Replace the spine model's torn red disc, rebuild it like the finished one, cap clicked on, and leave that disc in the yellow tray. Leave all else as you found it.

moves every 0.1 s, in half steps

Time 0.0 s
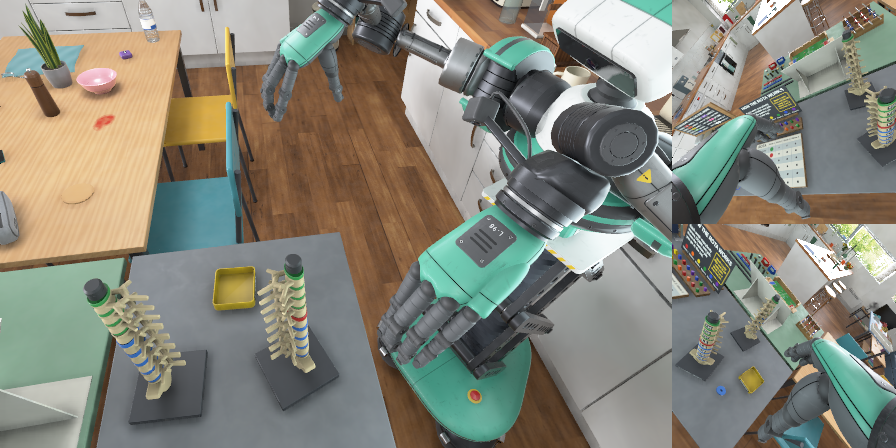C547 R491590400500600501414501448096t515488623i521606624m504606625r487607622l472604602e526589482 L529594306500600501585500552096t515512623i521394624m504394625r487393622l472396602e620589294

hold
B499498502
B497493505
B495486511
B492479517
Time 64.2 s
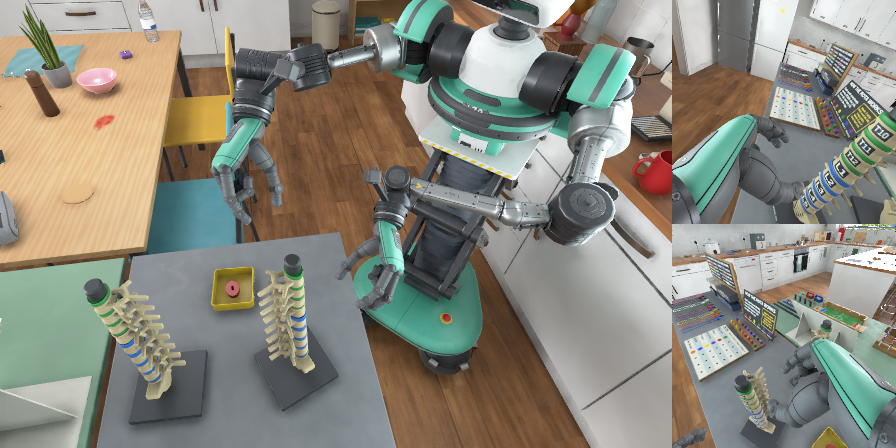C547 R473613361539581456426499433026t515518624i515575626m506543573r490541565l479540559e486611475 L514655352433559455445502584058t515490625i524417626m507417625r490459566l479460559e613628377

R491494511 L502500499
hold
hold
hold
hold
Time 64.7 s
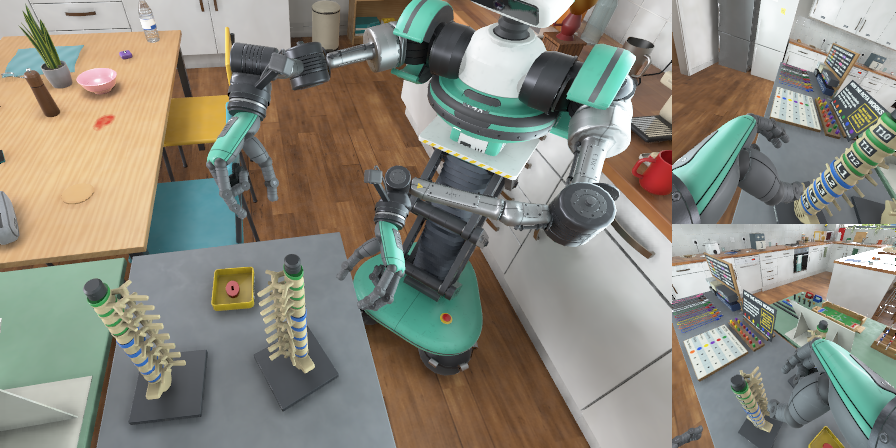C547 R472612363539581456426499432026t515518624i515575626m506543573r490540566l478539560e485611476 L514655352433559455445502584058t515490625i524417626m507417625r490459566l478461560e614628377

hold
hold
hold
hold
hold
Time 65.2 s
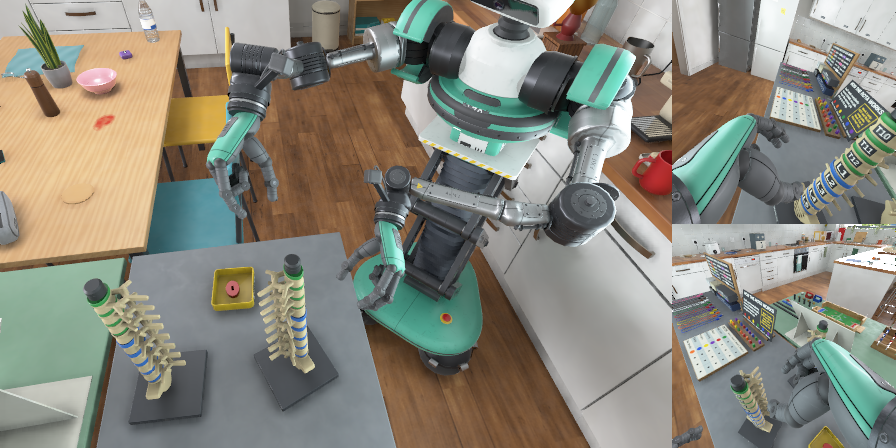C547 R472612363539581456426499432026t515518624i515575626m506543573r490540566l478539560e485611476 L514655352433559455445502584058t515490625i524417626m507417625r490459566l478461560e614628377

done
